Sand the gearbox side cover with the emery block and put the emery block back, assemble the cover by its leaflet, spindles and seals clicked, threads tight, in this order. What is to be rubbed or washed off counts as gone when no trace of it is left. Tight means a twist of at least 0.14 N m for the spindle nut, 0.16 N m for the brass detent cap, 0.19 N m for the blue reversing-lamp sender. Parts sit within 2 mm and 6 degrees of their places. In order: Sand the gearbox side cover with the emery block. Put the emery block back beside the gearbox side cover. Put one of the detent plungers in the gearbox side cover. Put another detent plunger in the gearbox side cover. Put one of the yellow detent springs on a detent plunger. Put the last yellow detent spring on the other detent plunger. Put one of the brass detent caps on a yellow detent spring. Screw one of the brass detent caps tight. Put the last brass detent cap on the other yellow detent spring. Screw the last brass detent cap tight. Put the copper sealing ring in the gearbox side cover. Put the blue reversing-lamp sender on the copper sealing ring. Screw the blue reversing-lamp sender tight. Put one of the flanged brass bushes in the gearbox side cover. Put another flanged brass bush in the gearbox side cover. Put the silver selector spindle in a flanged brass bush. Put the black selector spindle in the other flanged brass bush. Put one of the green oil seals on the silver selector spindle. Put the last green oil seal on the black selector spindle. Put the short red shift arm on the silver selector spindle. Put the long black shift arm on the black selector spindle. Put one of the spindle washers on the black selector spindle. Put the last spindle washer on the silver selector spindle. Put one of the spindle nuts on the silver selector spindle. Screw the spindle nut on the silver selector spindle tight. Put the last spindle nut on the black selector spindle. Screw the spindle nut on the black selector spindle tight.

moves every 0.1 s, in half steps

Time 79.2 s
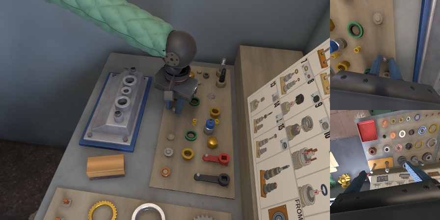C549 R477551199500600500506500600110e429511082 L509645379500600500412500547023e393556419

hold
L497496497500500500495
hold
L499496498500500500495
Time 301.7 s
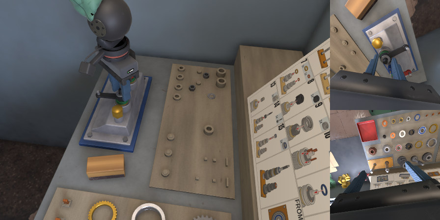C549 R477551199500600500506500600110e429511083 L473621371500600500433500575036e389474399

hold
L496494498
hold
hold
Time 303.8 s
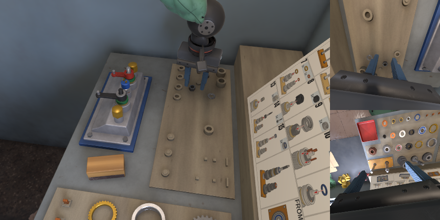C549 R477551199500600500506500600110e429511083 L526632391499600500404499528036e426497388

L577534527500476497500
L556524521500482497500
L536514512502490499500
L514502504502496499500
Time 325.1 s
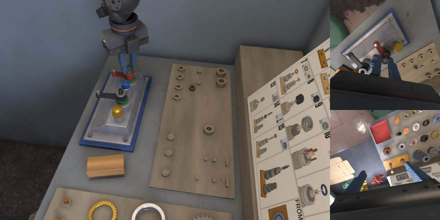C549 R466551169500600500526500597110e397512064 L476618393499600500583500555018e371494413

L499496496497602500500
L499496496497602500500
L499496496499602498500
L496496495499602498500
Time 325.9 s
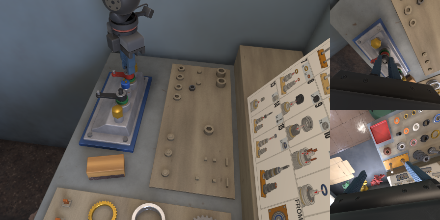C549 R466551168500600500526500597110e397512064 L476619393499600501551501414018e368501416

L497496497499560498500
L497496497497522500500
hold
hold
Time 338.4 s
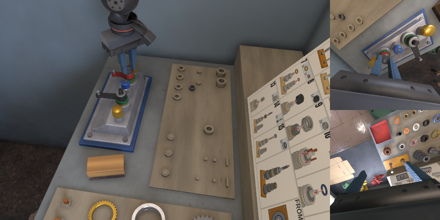C549 R466551168500600500526500597110e397511064 L476618392500600501415501447018e391468393

L497500500498598501500e472552544
L497500500500606500500
L499500498500604500500
L499500498500606500500e480552538
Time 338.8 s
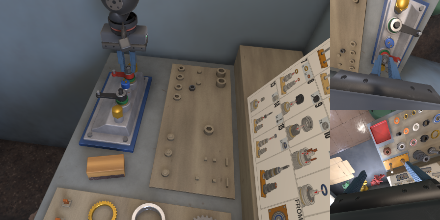C549 R466551169500600500526500597110e397512064 L476618392500600500400500508018e383476401

L499500498500608500500
L499500498499606498500
L499500498499604498500e488544526
L500500497500604497500
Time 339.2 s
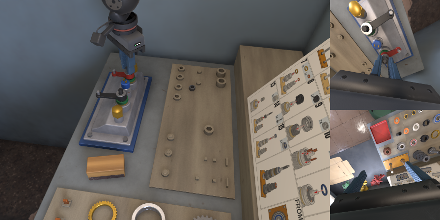C549 R466551168500600500526500597110e397512064 L476618393500600500436500577018e377484407

L500500497500604497500
L500500497499604498500
L500500497500606500500
L500500497499608498500
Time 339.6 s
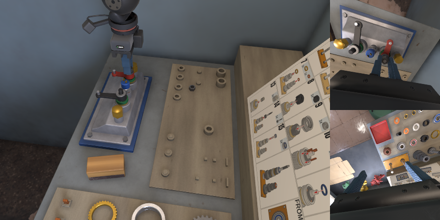C549 R466551169500600500526500597110e397512064 L476618393499600500519500598018e373490411

L499500496499606498500e499534514
L499500496499608498500
L499500496499606498500
L499500496497604500500
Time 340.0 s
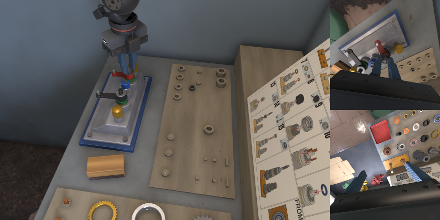C549 R467551168500600500526500597110e397512064 L476618393500600500583500556018e371494413

L499498496497608500500
L499498496499608498500
L498498494499606498500
L498498494499608498500
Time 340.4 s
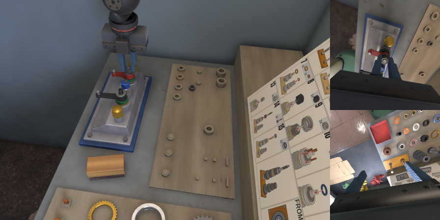C549 R467551168500600500526500597110e397512064 L476619393500600500600500491018e369499415

L498498494498608501500e505524509
L498498494498606501500
L496498495497606500500
L496498495497604500500
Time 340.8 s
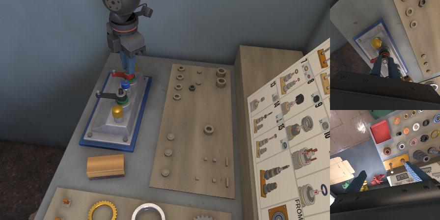C549 R467551168500600500526500597110e397512064 L476619393499600501563501422018e367501416

L496498495497582500500
L497498497498540501500
hold
hold
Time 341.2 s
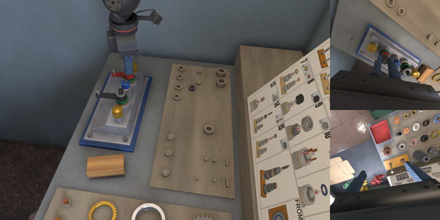C549 R466551168500600500526500597110e397512064 L476619393499600501521501402018e367503416

L497498497499500498510
L497498497499500498509
hold
hold
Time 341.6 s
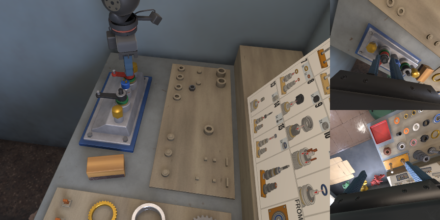C549 R466551168500600500526500597110e397512064 L476619392500600501521501402027e367503416

L497496500500498500500
L496496498500486500500
L496494498500466500500
L499494498500436500500
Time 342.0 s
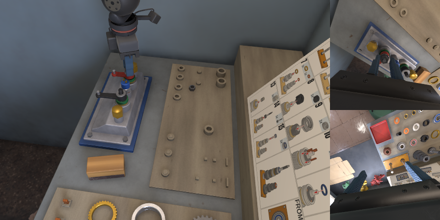C549 R466551168500600500526500597110e397512064 L476619392500600500533500406027e367502416

L499496498500410500500
L499496498500398500500
L497496500500396500500
L497496500500396500500
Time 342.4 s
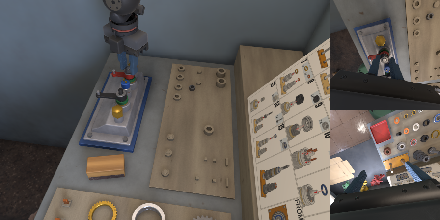C549 R467551168500600500526500597110e397512064 L476619392499600500587500451027e368500415

L496496498500394500500e519492495
L496496498500396500500
L499496498502396499500
L499496498500396500500
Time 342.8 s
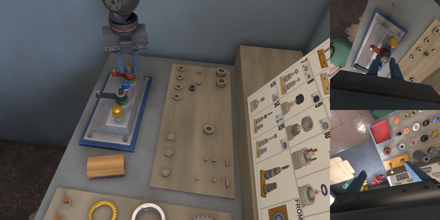C549 R466551168500600500526500597110e397512064 L476619392500600500596500527027e370496414

L497496500500396500500
L497496500500398500500
L497496497500394500500e524488491
L497496500500396500500
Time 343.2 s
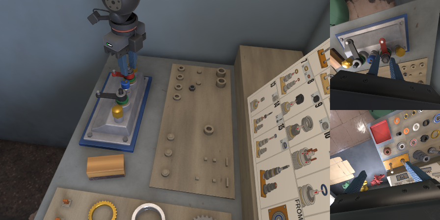C549 R466551169500600500526500597110e397512064 L476619392500600500549500587027e372492412

L497496500500396500500
L499496498500398500500
L497496500500398500500
L497496500500396500500e530480486
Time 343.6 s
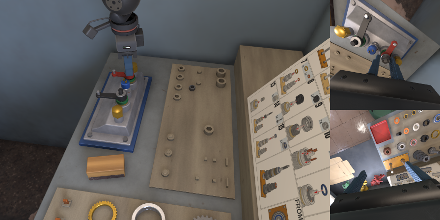C549 R466551168500600500526500597110e397512064 L476619393500600500474500597027e375488409

L497496497500396500500
L497496497502396499500
L496496498502396499500
L497494500500396500500e536476478
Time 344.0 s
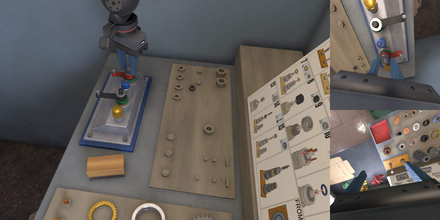C549 R467551168500600500526500597110e397512064 L476619392500600501413500550027e380480404

L497496500499396498500
L497496500500396500500e542472470
L497496500500396500500
L499496498502396499500
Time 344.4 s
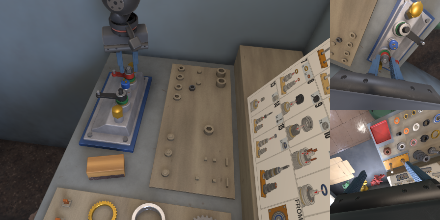C549 R466551168500600500526500597110e397512064 L476619393500600500404500473027e387472397

L499496498502404499500e552470462
L496496498500438500500
hold
L497496500
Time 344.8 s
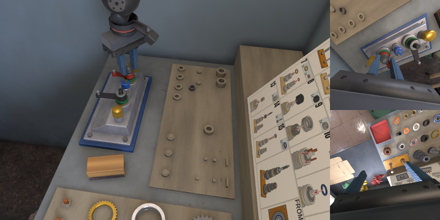C549 R467551168500600500526500597110e397512064 L476619392499600500426500433027e393467392

hold
hold
hold
L497496497500500500473
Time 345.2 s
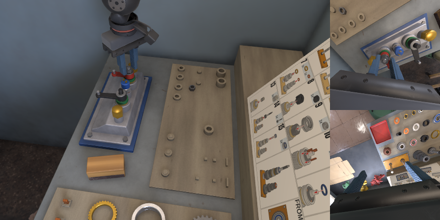C549 R466551169500600500526500597110e397512064 L476619393500600500426500433027e393467392

hold
L497496500
hold
hold
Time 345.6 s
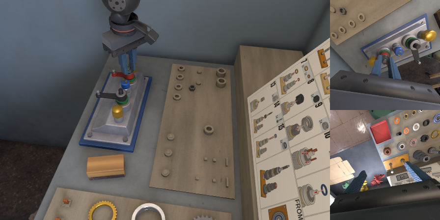C549 R467551168500600500526500597110e397512064 L476619392500600500426500433018e393467392

hold
L497498500500508500500
L497500500500524500500
L497500500500550500500e494528524
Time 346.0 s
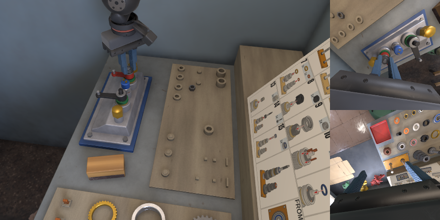C549 R466551168500600500526500597110e397511064 L476619392500600500418500443018e391468393

L497500500500578500500
L497500500502598499500
L497500500500604497500e474552540
L499500498499606498500
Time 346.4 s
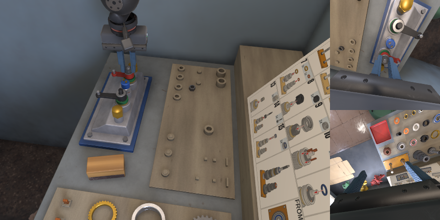C549 R466551169500600500526500597110e397511064 L476619392500600500401500512018e384476400

L499500498500604500500
L499500498500604500500e486546530
L499500498499608498500
L500500497499604498500
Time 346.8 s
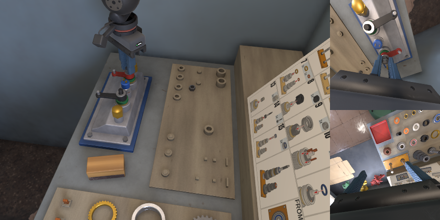C549 R467551168500600500526500597110e397511064 L476619393500600500439500579018e378483407

L500500497500604497500
L500500497499604498500e494538518
L500500497499606498500
L500500497499608498500
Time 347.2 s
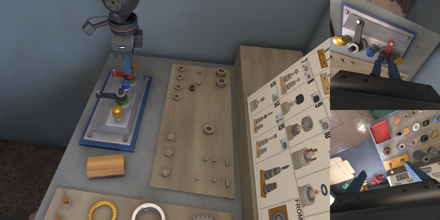C549 R466551168500600500526500597110e397512064 L475619393500600500513500599018e374489410

L499500496499608498500
L499500496499604498500
L500500494499606498500
L500500494499606498500e503530513
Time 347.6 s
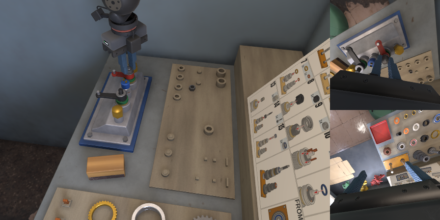C549 R466551169500600500526500597110e397512064 L476619393499600500572500569018e371495413

L500500494499606498500
L498500494497608500500
L498498494497604500500
L498498494497606500500
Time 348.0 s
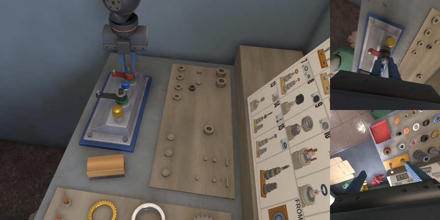C549 R467551168500600500526500597110e397512064 L476619393499600500599501488018e369498414

L498498494499608498500
L498498494499606498500
L498498494498606501500
L496498495498608501500
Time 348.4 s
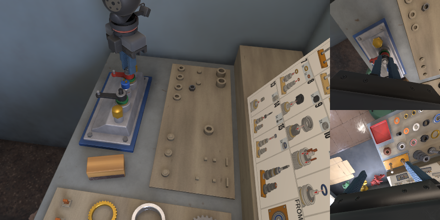C549 R466551168500600500526500597110e397512064 L476619393499600501561501421018e368501416

L496498495497608500500
L496498495497580500500
L496498495498540501500
hold
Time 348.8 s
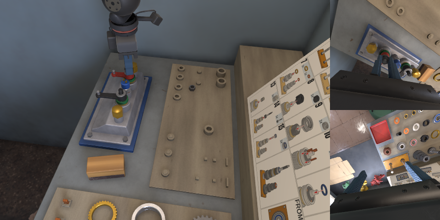C549 R466551168500600500526500597110e397512064 L476619393500600501518501402018e367503417

hold
L497498497497500500510
L497498497497500500509
hold
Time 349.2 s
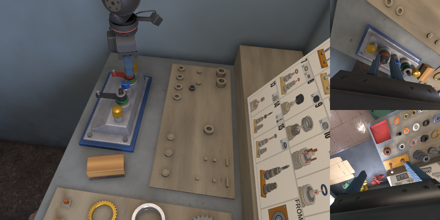C549 R466551168500600500526500597110e397512064 L476619392500600500518500402027e367503417

L496498498500500500500
L496496498500498500500
L496496498500484500500
L497494500500466500500
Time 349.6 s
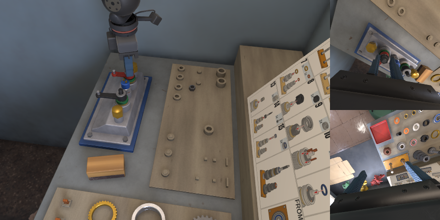C549 R467551168500600500526500597110e397511064 L476619392500600500523500403027e367503417

L497494500500436500500
L497496500500410500500
L499496498500400500500
L499496498500396500500
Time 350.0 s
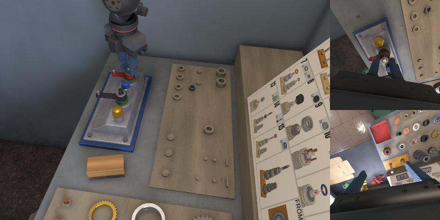C549 R466551168500600500526500597110e397511064 L476619392499600500581500441027e368501416

L497496497500396500500
L496496498500396500500e519492495
L497496500500396500500
L499496498500396500500
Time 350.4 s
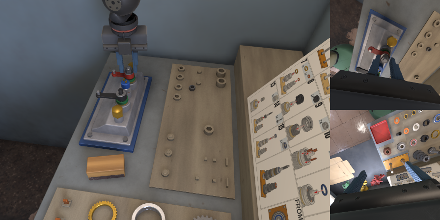C549 R466551168500600500526500597110e397511064 L476619392500600499599500514027e369497414

L499496498500396500500
L497496500500396500500
L496496498500396500500
L497496497500396500500
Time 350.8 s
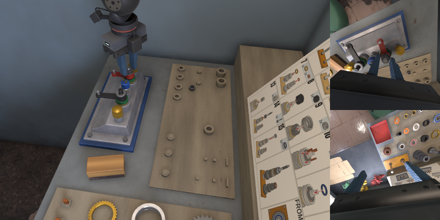C549 R466551168500600500526500597110e397511064 L476619392500600499560500580027e371494413

L497496500500396500500e525488489
L497496500500394500500
L499496498500396500500
L499496498500396500500
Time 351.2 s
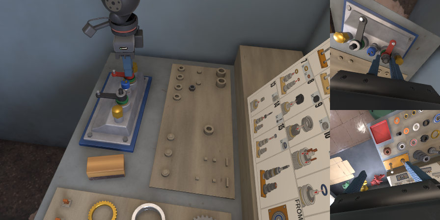C549 R467551168500600500526500597110e397512064 L476619392500600500485500599027e374489410

L497496500500396500500
L496496498500398500500e530480486
L496496498500398500500
L497496500500394500500
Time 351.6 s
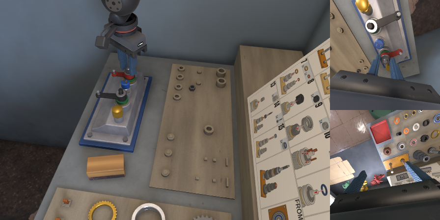C549 R466551168500600500526500597110e397511064 L476619392500600500426500567027e378483406

L499496498500396500500e534478479
L499496498500396500500
L497496500502396499500
L497496500502398499500e544470468
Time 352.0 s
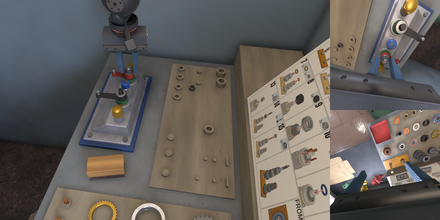C549 R467551168500600500526500597110e397512064 L476619392500600500400500495027e384476401

L496494498500398500500
L496496498499402498500e549472464
L497496500499438498500
L497496500500478500500
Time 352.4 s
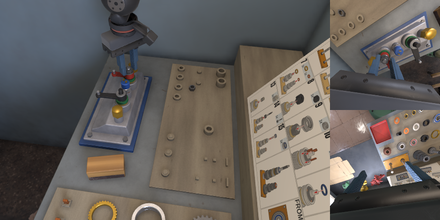C549 R467551168500600500526500597110e397511064 L476619392500600500424500435027e391468393

L497496500
hold
L499496498500500500473
L497496497
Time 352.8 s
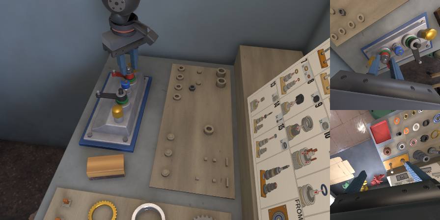C549 R466551169500600500526500597110e397511064 L476619393500600500424500435027e392468393

hold
hold
L497496500500504500500
L497498500500516500500
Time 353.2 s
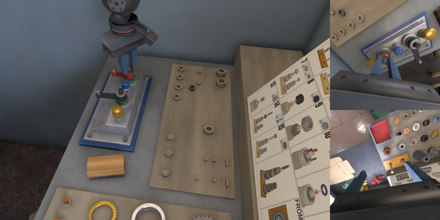C549 R467551168500600500526500597110e397511064 L476619392500600500423500437018e392468393

L497500500500534500500
L497500500500566500500
L497500500500592500500
L497500500499606498500e474550540
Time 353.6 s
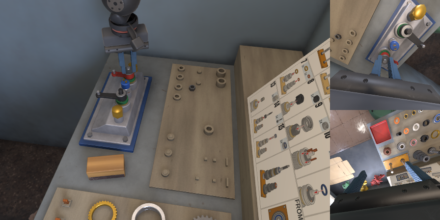C549 R466551168500600500526500597110e397511064 L476619392500600500401500486018e386474399

L499500498499606498500
L499500498502606499500
L499500498502608499500
L499500498499608498500
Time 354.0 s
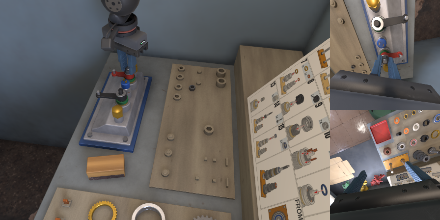C549 R466551168500600500526500597110e397511064 L476619393500600500415500553018e379482406

L500500497499608498500e489544525
L500500497499608498500
L500500497499608498500
L500500497499608498500
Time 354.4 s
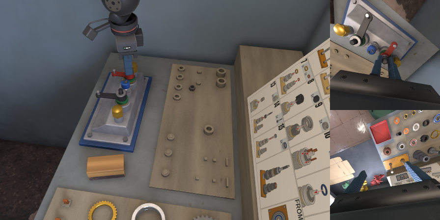C549 R466551168500600500526500597110e397512064 L476619393500600500479500598018e375489410

L500500497499608498500
L499498496499610498500e499534514
L499498496499608498500
L499498496499610498500
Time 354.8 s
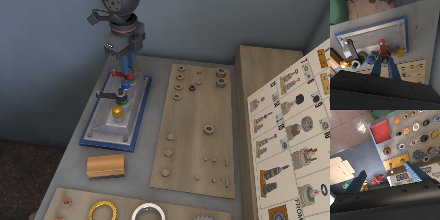C549 R467551169500600500526500597110e397512064 L476619393500600500556500583018e372493412

L499498496499610498500
L499498496499606498500
L499498496499610498500
L498498494498608501500
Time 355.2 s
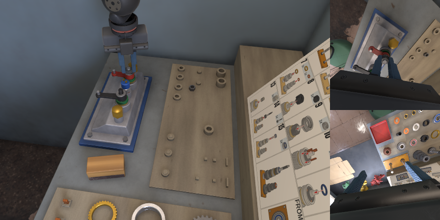C549 R466551168500600500526500597110e397512064 L476619393500600500599500517018e369498414

L498498494498608501500
L498498494497608500500
L498498494497602500500
L496498495499564498500
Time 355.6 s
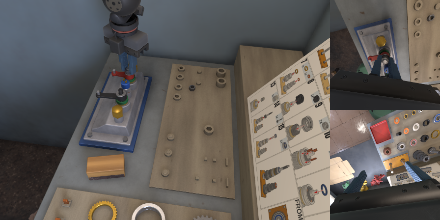C549 R466551168500600500526500597110e397512064 L476619393499600500579501439020e368501416

L497498497499528498500
L499498498500508500500
hold
hold
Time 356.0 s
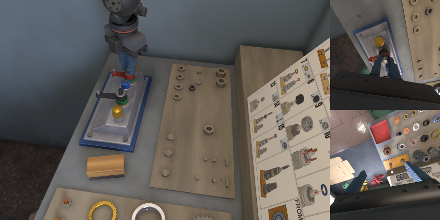C549 R466551168500600500526500597110e397512064 L476619393499600500576501435020e368502416

L499498498500502500510
L497498497502502499507
hold
hold
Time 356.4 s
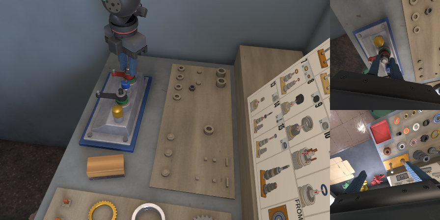C549 R467551168500600500526500597110e397512064 L476620392499600500576501435026e368502416

hold
hold
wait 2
L498496501
hold
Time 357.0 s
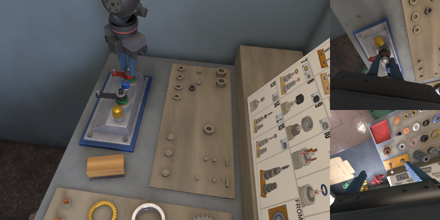C549 R466551168500600500526500597110e397512064 L476619393500600501575501434027e368501416

hold
hold
L496486498
L497478500499494498500
L497482500499460498500
